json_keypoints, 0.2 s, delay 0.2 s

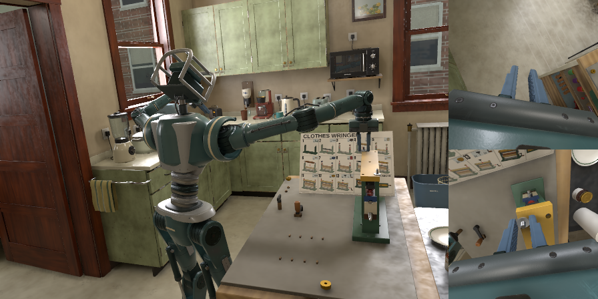R 472 -596 259, 0 -1 -100, 38 -92 0, 22. L 531 392 386, 63 -16 -76, -25 -97 0, 20. Base. Camera -951 -1201 655, 69 69 -23, 69 -72 -10
{"right": {"points": [472.5, -595.2, 378.9, 464.0, -576.7, 258.9, 479.9, -615.1, 259.0]}, "left": {"points": [455.9, 410.8, 477.3, 526.3, 372.6, 385.8, 536.1, 411.3, 385.9]}, "base": [0.0, 0.0, 0.000]}

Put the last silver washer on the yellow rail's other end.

{"right": {"points": [472.7, -595.4, 377.5, 459.4, -565.9, 257.5, 484.5, -626.3, 257.6]}, "left": {"points": [455.6, 410.8, 477.4, 526.0, 372.7, 385.8, 535.9, 411.3, 386.0]}, "base": [-0.1, 0.0, 0.000]}
